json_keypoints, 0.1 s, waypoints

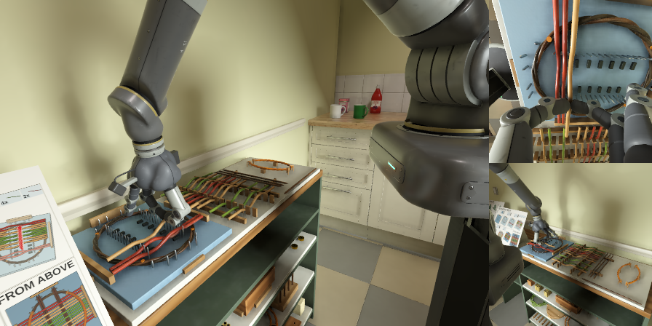R 613 19 81, 2 -17 -99, 92 -38 9, 0, tips 0 -13 158, 30 106 172, 0 10 160, -30 108 169. Base. Camera 309 518 390, 20 -93 -31, -98 -20 -4
{"arm": {"points": [610.3, 39.4, 199.1, 603.6, 22.9, 80.0, 622.4, 15.1, 81.8], "thumb": [0.0, -13.3, 158.1], "index": [30.3, 106.2, 171.5], "middle": [0.0, 10.4, 160.0], "ring": [-30.3, 108.2, 169.1]}, "base": [0.0, 0.0, 0.000]}

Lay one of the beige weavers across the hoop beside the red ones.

{"arm": {"points": [610.4, 39.5, 200.0, 603.8, 23.0, 80.9, 622.2, 15.4, 82.6], "thumb": [0.0, -8.7, 155.5], "index": [30.3, 107.6, 170.4], "middle": [0.0, 1.4, 154.1], "ring": [-30.3, 110.8, 167.2]}}
